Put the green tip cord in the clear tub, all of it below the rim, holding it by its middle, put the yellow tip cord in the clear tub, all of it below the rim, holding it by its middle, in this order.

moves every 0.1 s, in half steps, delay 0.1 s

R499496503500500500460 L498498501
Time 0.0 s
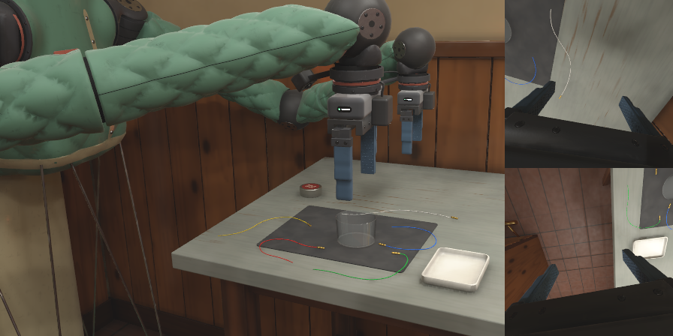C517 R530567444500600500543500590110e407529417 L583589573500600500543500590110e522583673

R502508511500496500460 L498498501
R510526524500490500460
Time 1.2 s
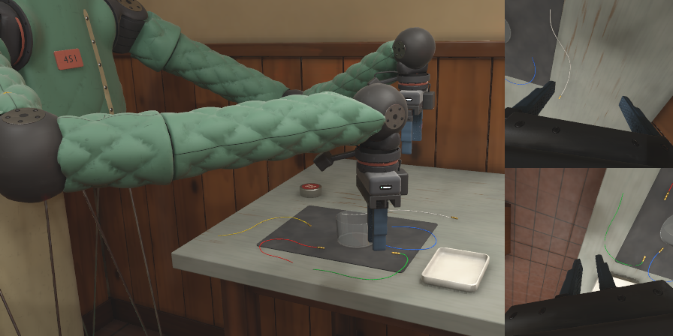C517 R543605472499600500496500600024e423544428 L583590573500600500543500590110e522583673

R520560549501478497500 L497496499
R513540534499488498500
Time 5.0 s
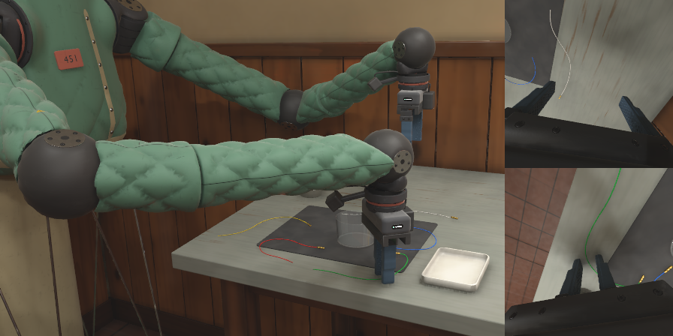C517 R548623482499600500487500599022e430553436 L583589573500600500543500590110e522583673

hold
R498500501500500500497
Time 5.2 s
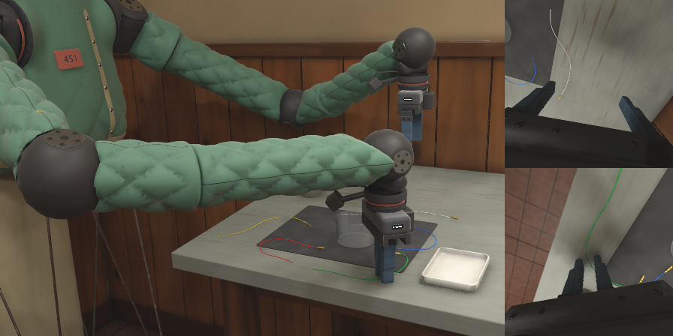C517 R548623481500600500487500599018e430553436 L583589573500600500543500590110e522583673

hold
R497500499500500500497
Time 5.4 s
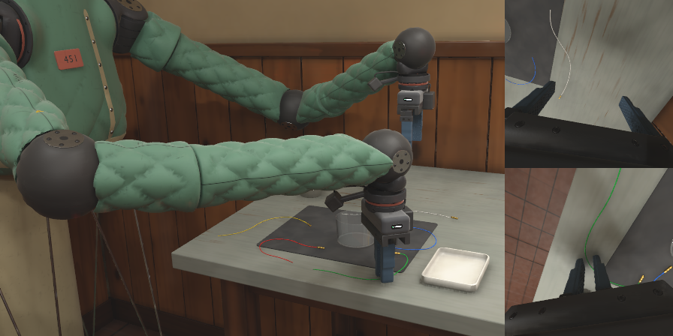C517 R548623482500600500487500599016e430553436 L583590573500600500543500590110e522583673

hold
R497500499500500500497
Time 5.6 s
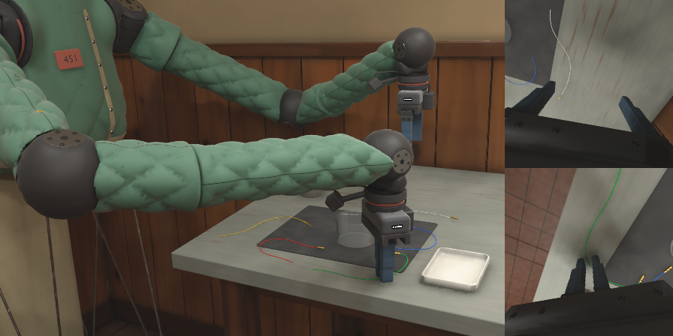C517 R548623482500600500487500599013e430553436 L583589573500600500543500590110e522583672

hold
R497500499500500500497
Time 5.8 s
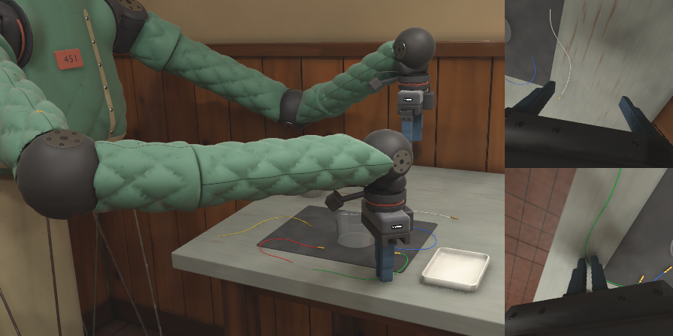C517 R548623482500600500487500599009e430553436 L584590573500600500543500590110e522583672

hold
R497500499500500500497
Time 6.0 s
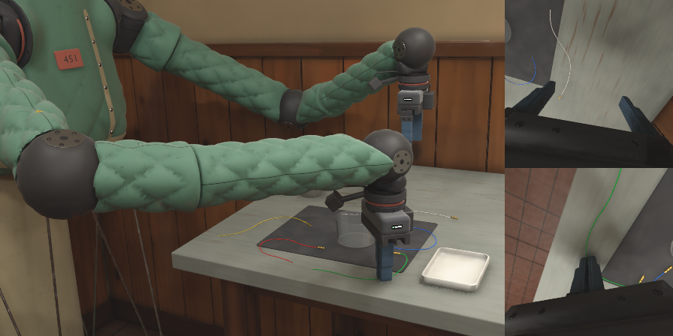C517 R548623481500600500487500599003e430553436 L583589573500600500543500590110e522583673

hold
hold
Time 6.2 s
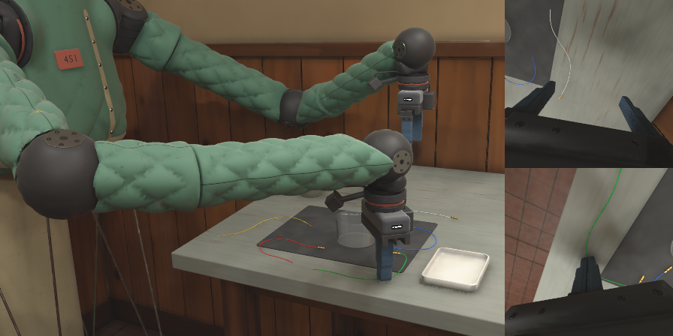C517 R548623481500600500487500599000e430553436 L584590573500600500543500590110e522583673

R499494503
R502484508
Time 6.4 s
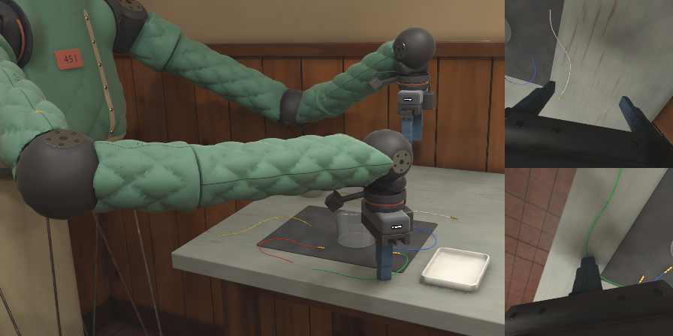C517 R548623481500600500487500599000e430553436 L583589573500600500543500590110e522583672

R510466520
R518450534
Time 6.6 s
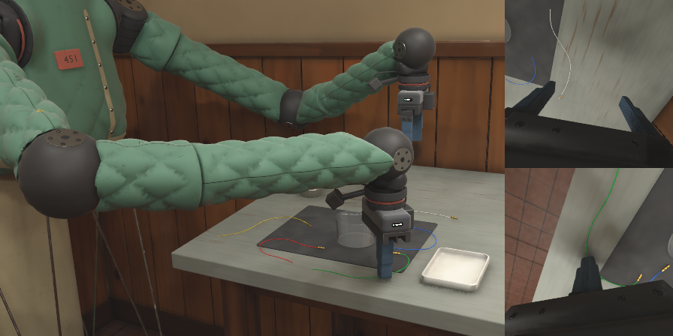C517 R549622482500600500487500599000e431553436 L584590573500600500543500590110e522583673

R524436548
R530430557
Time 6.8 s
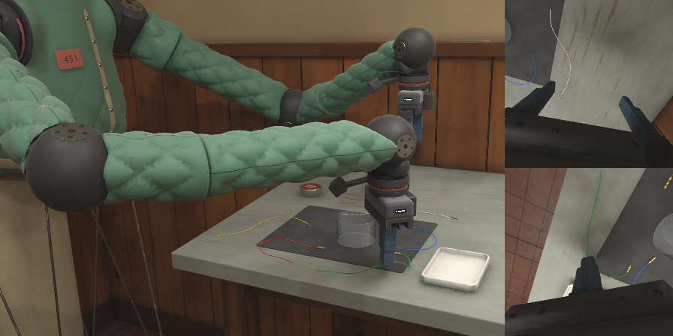C517 R551616486500600500487500599000e433551437 L584589573500600500543500590110e522583673

R530424557
R529418552
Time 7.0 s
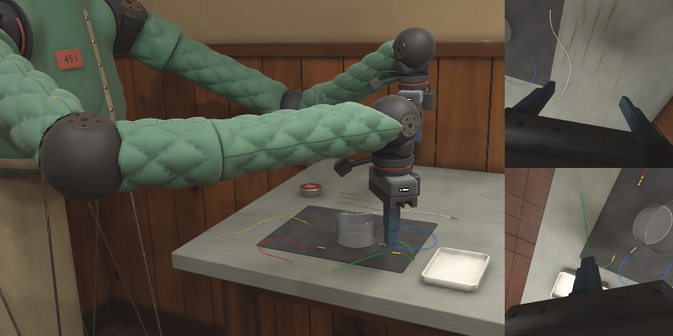C517 R554609492500600500487500599000e437549439 L583589573500600500543500590110e522583673

R521412543
R512412535
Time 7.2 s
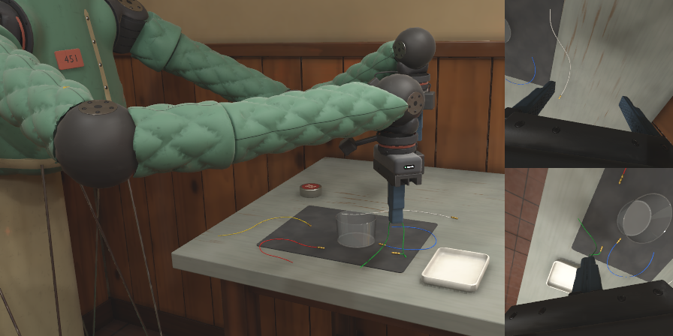C517 R557601498500600500487500599000e441545442 L584590573500600500543500590110e522583673

R498416527
R486420527
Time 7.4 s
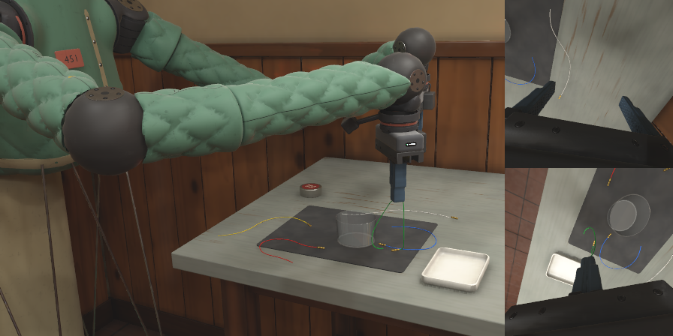C517 R558592501500600500487500599000e444541443 L584590573500600500543500590110e522583673

R472430535
R466436544
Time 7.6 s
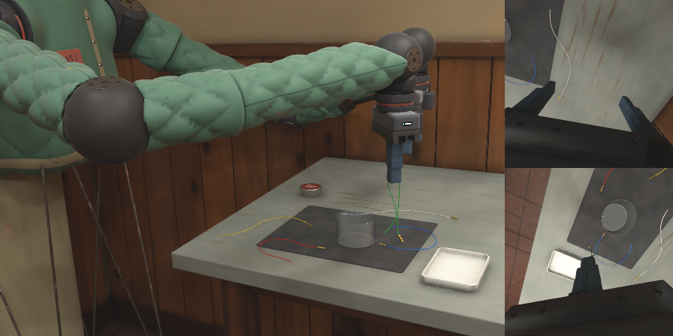C517 R556585504500600500487500599000e445538443 L584590573500600500543500590110e522583673

R461450551
R460464554
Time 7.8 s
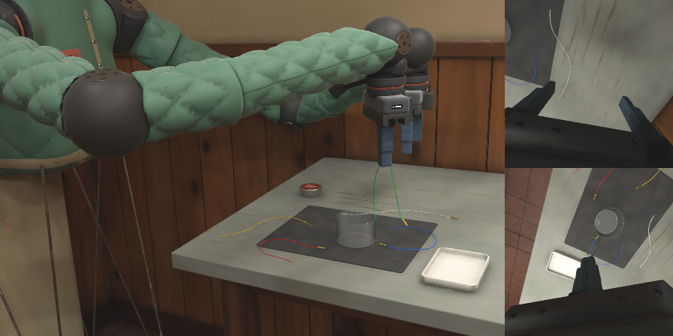C517 R553579509500600500487500599000e445535443 L584589573500600500543500590110e522583673

R463478550
R466488541
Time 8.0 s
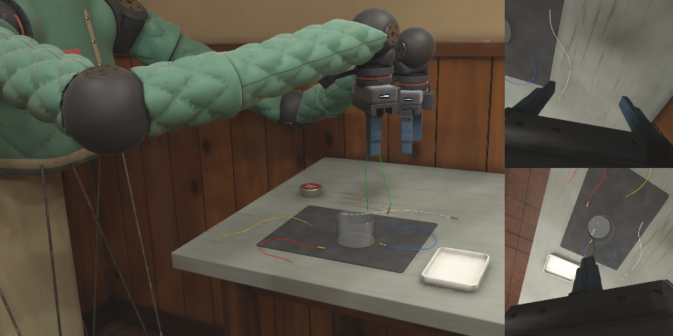C517 R549576514500600500487500599000e445534443 L584590573500600500543500590110e522583673

R475494529e509516511
R484496519
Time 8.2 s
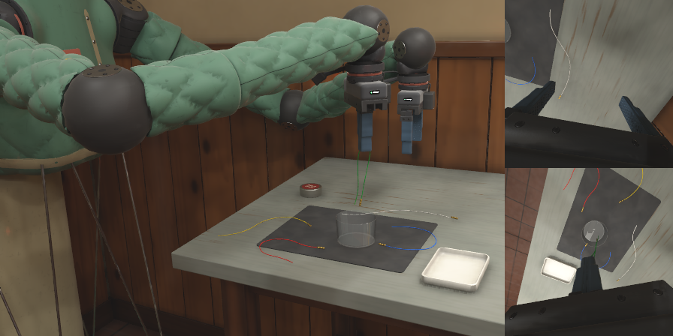C517 R546575518500600500487500599000e445534443 L584590573500600500543500590110e522583672

hold
R495498503
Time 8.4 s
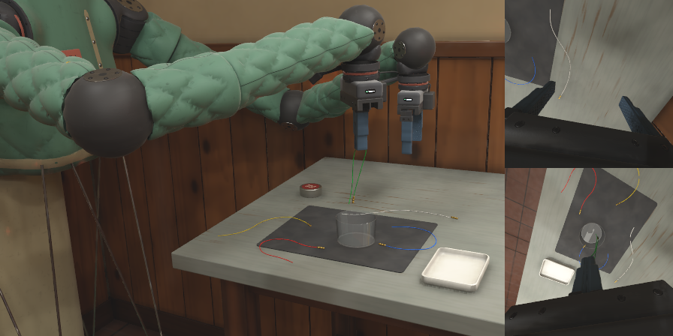C517 R545575520500600500487500599000e446535443 L584590573500600500543500590110e522583672

hold
hold
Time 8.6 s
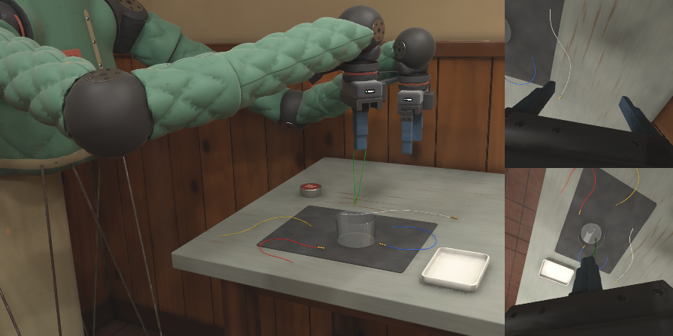C517 R545575520500600500487500599000e446535443 L584590573500600500543500590110e522583672

hold
hold
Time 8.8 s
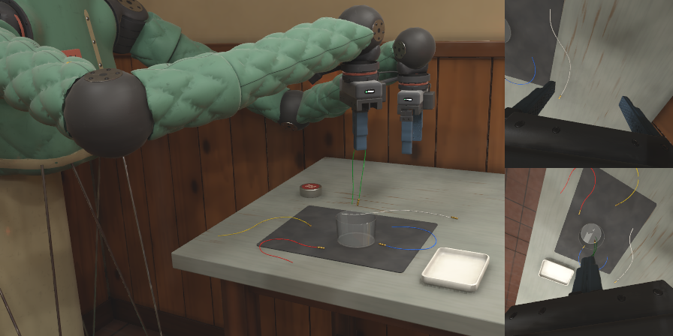C517 R545575520500600500487500599000e446535443 L584590573500600500543500590110e522583672

hold
hold
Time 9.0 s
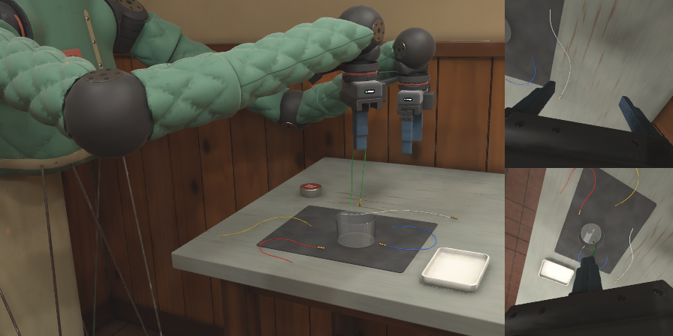C517 R545575520500600500487500599000e446535443 L584590573500600500543500590110e522583672

hold
hold
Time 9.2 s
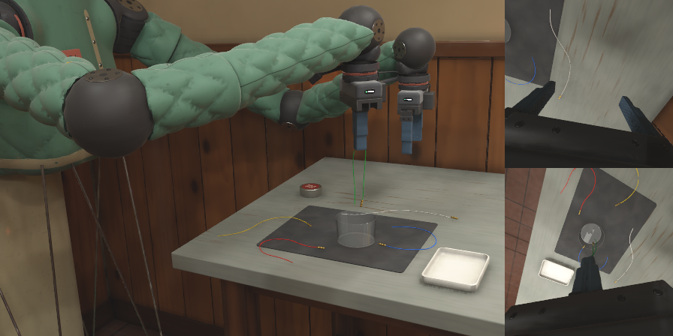C517 R545575520500600500487500599000e446535443 L584590573500600500543500590110e522583672

hold
hold
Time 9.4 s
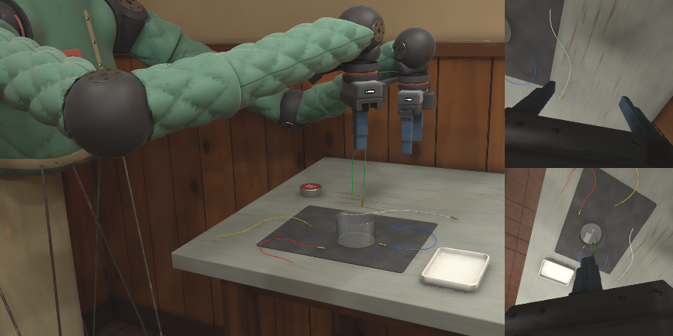C517 R545575520500600500487500599000e446535443 L584590573500600500543500590110e522583672

hold
hold
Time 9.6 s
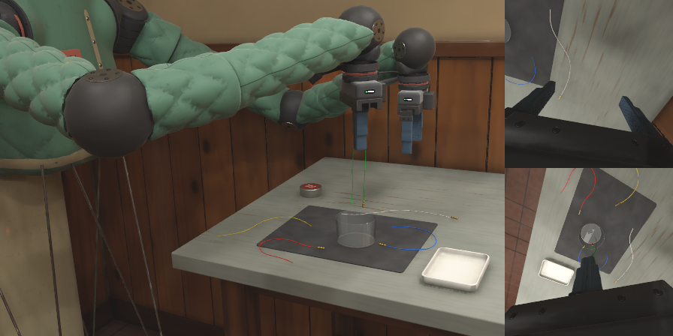C517 R545575520500600500487500599000e446535443 L584590573500600500543500590110e522583672

hold
hold
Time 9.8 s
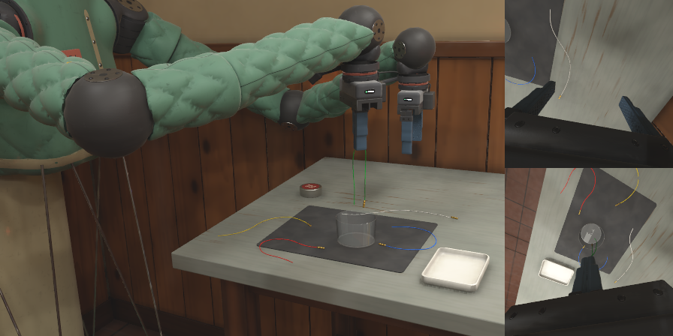C517 R545575520500600500487500599000e446535443 L584590573500600500543500590110e522583672

hold
hold
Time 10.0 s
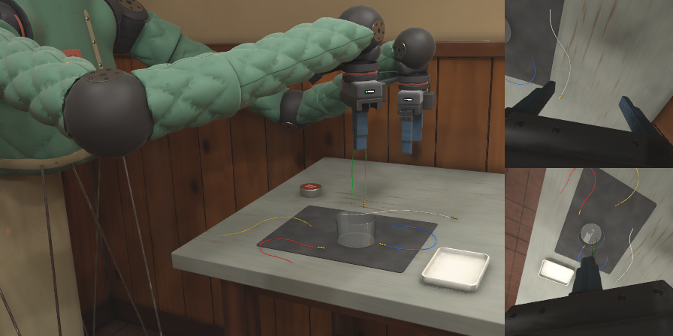C517 R545575520500600500487500599000e446535443 L584590573500600500543500590110e522583672

hold
hold
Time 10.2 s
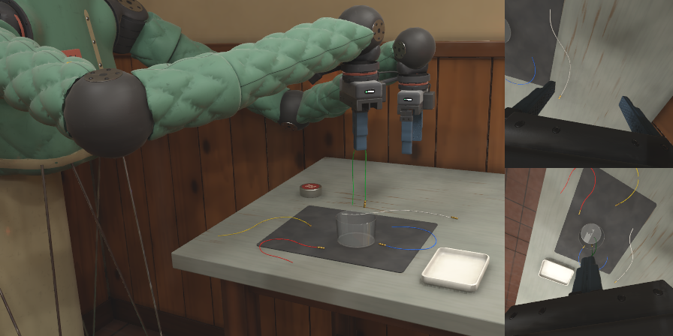C517 R545575520500600500487500599000e446535443 L584590573500600500543500590110e522583672

hold
hold
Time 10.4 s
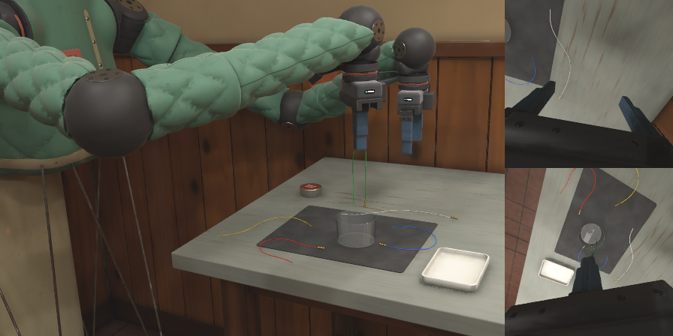C517 R545575520500600500487500599000e446535443 L584590573500600500543500590110e522583672

hold
hold
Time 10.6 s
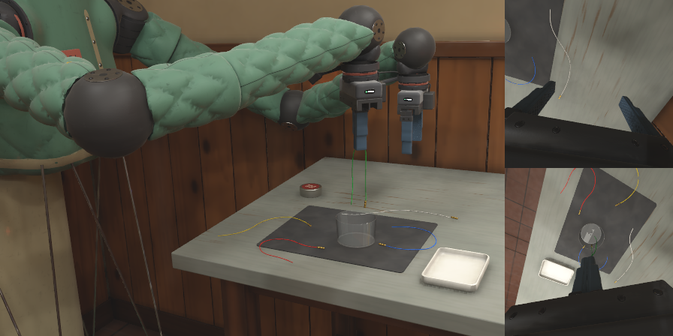C517 R545575520500600500487500599000e446535443 L584590573500600500543500590110e522583672

hold
hold
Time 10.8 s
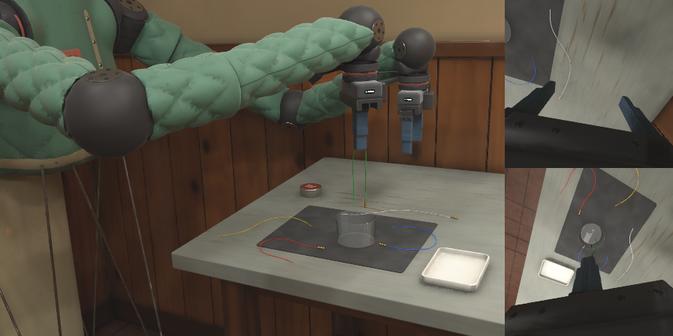C517 R545575520500600500487500599000e446535443 L584590573500600500543500590110e522583672

hold
hold
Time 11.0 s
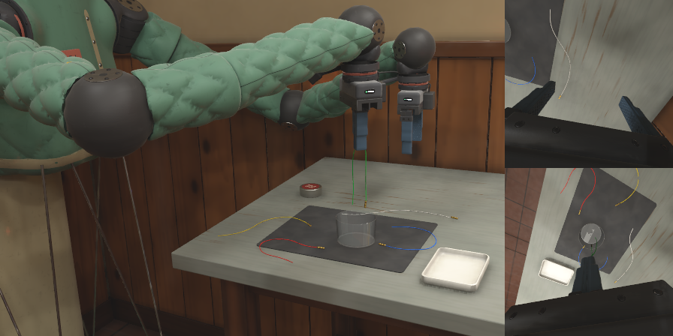C517 R545575520500600500487500599000e446535443 L584590573500600500543500590110e522583672

R496506493
R492514486
